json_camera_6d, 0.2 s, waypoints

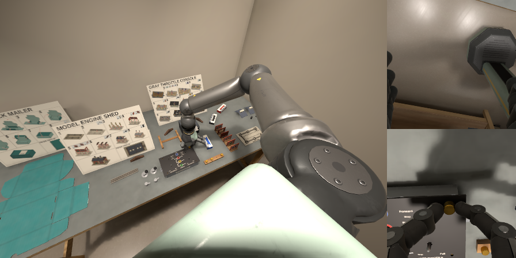R -23 109 810, 1 65 76, 89 -35 29, 12, tips 0 -18 145, 23 94 136, 0 11 147, -23 93 137. L -547 336 179, 0 66 75, 82 -43 37, 126, tips 0 76 145, 23 -74 147, 0 -74 147, -23 -74 147. Base. Head -34 49. Camera 741, 0 -66 -75
{"right": {"position": [-0.023, 0.109, 0.810], "rotation": [-0.455, -0.675, 0.581, 0.890, -0.353, 0.288], "gripper": 0.012, "thumb": [0.000, -0.018, 0.145], "index": [0.023, 0.094, 0.136], "middle": [0.000, 0.011, 0.147], "ring": [-0.023, 0.093, 0.137]}, "left": {"position": [-0.547, 0.336, 0.179], "rotation": [-0.566, -0.620, 0.543, 0.825, -0.426, 0.372], "gripper": 0.126, "thumb": [0.000, 0.076, 0.145], "index": [0.023, -0.074, 0.147], "middle": [0.000, -0.074, 0.147], "ring": [-0.023, -0.074, 0.147]}, "base": [0.000, 0.000, 0.000], "head": [-0.602, 0.851]}

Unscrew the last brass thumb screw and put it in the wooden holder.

{"right": {"position": [-0.024, 0.110, 0.810], "rotation": [0.038, -0.762, 0.646, 0.999, 0.023, -0.031], "gripper": 0.012, "thumb": [0.000, -0.019, 0.145], "index": [0.023, 0.098, 0.133], "middle": [0.000, 0.010, 0.147], "ring": [-0.023, 0.098, 0.133]}, "left": {"position": [-0.547, 0.335, 0.179], "rotation": [-0.566, -0.621, 0.543, 0.825, -0.426, 0.372], "gripper": 0.126, "thumb": [0.000, 0.076, 0.145], "index": [0.023, -0.074, 0.147], "middle": [0.000, -0.074, 0.147], "ring": [-0.023, -0.074, 0.147]}, "base": [0.000, 0.000, 0.000], "head": [-0.602, 0.851]}
